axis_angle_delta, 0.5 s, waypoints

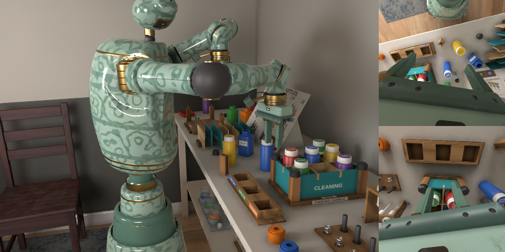R 499 -214 992, 0 0 -100, -50 86 0, 40. L 336 -29 1113, 0 -3 -100, 19 98 -3, 110. Base. Camera 332 -1210 1325, -9 96 -27, 100 8 -4

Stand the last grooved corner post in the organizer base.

right position: 0.0 0.1 -0.1; rotation: 0.86 0.46 -0.21 0.1
left position: 8.2 2.5 -3.0; rotation: 0.09 -0.01 -1.00 13.2
base: 0.0 0.0 0.0
